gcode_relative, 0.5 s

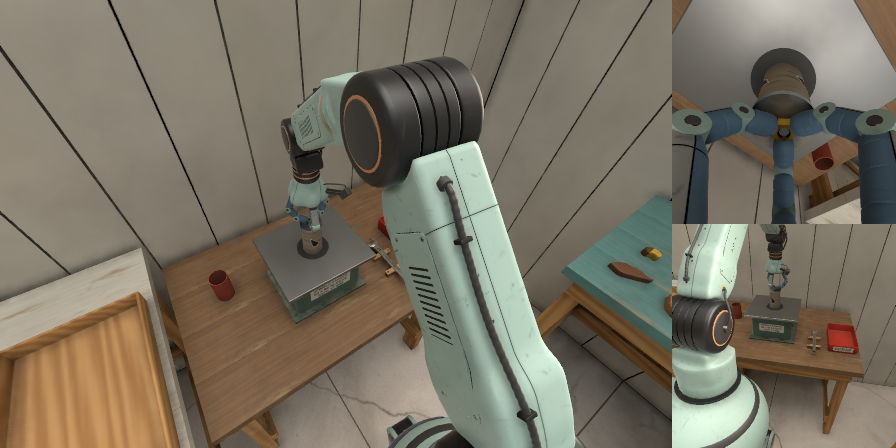R 542 -33 260, 0 1 -100, -33 94 1, 12, tips 0 -14 132, 13 7 132, -12 7 132. Base. Camera 43 171 820, 60 -34 -73, -49 -87 0

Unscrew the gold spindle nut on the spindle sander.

G91 G1 X-0.1 Y0.2 Z0.3 A0.0 B0.0 C51.3 S0.0
